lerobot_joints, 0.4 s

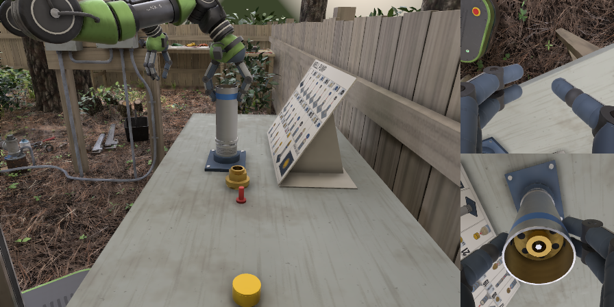R joints -5 1 101 -31 -77 -127, 514 -237 194, 0 1 -100, -68 73 1, 51, tips 0 -34 144, 12 33 147, -12 34 146. L joints -4 -1 103 -16 -65 -154, 521 220 193, 0 0 -100, 94 34 0, 29, tips 0 24 145, 12 -23 147, -12 -23 146. Torso joints 816. Base. Camera 35 -935 365, 54 76 -37, 82 -57 1
{"right_j1.pos": -5.2, "right_j2.pos": 0.9, "right_j3.pos": 101.1, "right_j4.pos": -31.2, "right_j5.pos": -77.1, "right_j6.pos": -127.3, "right_grip.pos": 40, "right_thumb_x.pos": 0.0, "right_thumb_y.pos": -34.4, "right_thumb_z.pos": 144.2, "right_index_x.pos": 11.5, "right_index_y.pos": 32.8, "right_index_z.pos": 146.7, "right_middle_x.pos": -11.5, "right_middle_y.pos": 34.4, "right_middle_z.pos": 146.2, "left_j1.pos": -3.6, "left_j2.pos": -1.0, "left_j3.pos": 103.0, "left_j4.pos": -16.5, "left_j5.pos": -65.3, "left_j6.pos": -154.2, "left_grip.pos": 23, "left_thumb_x.pos": 0.0, "left_thumb_y.pos": 23.5, "left_thumb_z.pos": 145.0, "left_index_x.pos": 11.5, "left_index_y.pos": -22.5, "left_index_z.pos": 146.7, "left_middle_x.pos": -11.5, "left_middle_y.pos": -22.6, "left_middle_z.pos": 146.4, "t1.pos": 816.0, "forward.pos": 0.0, "left.pos": 0.0, "turn_left.pos": 0.0}

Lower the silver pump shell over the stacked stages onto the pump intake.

{"right_j1.pos": -7.1, "right_j2.pos": 10.5, "right_j3.pos": 89.4, "right_j4.pos": -40.6, "right_j5.pos": -108.1, "right_j6.pos": -83.5, "right_grip.pos": 29, "right_thumb_x.pos": 0.0, "right_thumb_y.pos": -12.7, "right_thumb_z.pos": 139.0, "right_index_x.pos": 11.5, "right_index_y.pos": 14.8, "right_index_z.pos": 142.6, "right_middle_x.pos": -11.5, "right_middle_y.pos": 15.5, "right_middle_z.pos": 142.3, "left_j1.pos": -3.6, "left_j2.pos": -0.9, "left_j3.pos": 102.8, "left_j4.pos": -16.4, "left_j5.pos": -65.3, "left_j6.pos": -154.2, "left_grip.pos": 23, "left_thumb_x.pos": 0.0, "left_thumb_y.pos": 24.5, "left_thumb_z.pos": 145.0, "left_index_x.pos": 11.5, "left_index_y.pos": -23.0, "left_index_z.pos": 146.8, "left_middle_x.pos": -11.5, "left_middle_y.pos": -23.2, "left_middle_z.pos": 146.4, "t1.pos": 815.8, "forward.pos": -0.1, "left.pos": 0.1, "turn_left.pos": 0.0}
